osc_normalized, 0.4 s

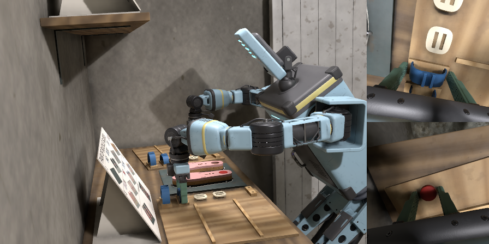R 421 -544 27, 0 0 -100, -7 100 0, 41. L 614 204 32, 0 0 -100, 0 100 0, 82. Base. Camera 793 1574 559, -14 -97 -19, -99 16 -6

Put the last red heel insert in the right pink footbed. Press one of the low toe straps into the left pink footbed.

[0.000, 0.000, 0.000, 0.000, 0.000, 0.000, 0.55, 0.000, 0.000, 0.000, 0.000, 0.000, 0.000, -0.49, 0.000, 0.000, 0.000]
